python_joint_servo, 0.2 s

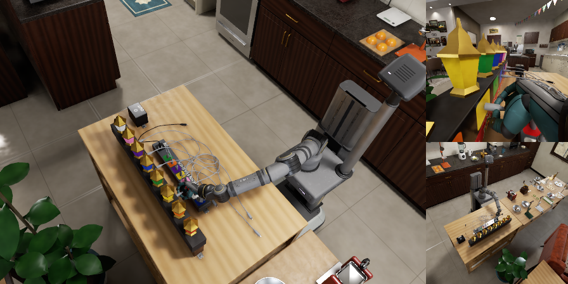R joints -18 67 -44 55 -28 35 140, 726 -163 94, 71 -20 -67, -13 -98 15, 1, tips 10 30 90, 15 49 92, 5 38 53. Torso joints 491. Base. Camera 1067 463 1444, -38 -46 -80, -82 58 5
arm.servo_j([-0.311, 1.170, -0.764, 0.965, -0.491, 0.615, 2.435])
arm.gripper.move(0.001)
arm.move_thumb(0.010, 0.030, 0.090)
arm.move_index(0.015, 0.049, 0.092)
arm.move_middle(0.005, 0.038, 0.053)
torso.move(0.491)
base.move(0.000, 0.000, 0.000)

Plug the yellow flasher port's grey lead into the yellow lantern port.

arm.servo_j([-0.287, 1.191, -0.750, 0.910, -0.483, 0.636, 2.421])
arm.gripper.move(0.000)
arm.move_thumb(0.019, 0.056, 0.070)
arm.move_index(0.021, 0.024, 0.070)
arm.move_middle(0.005, 0.038, 0.052)
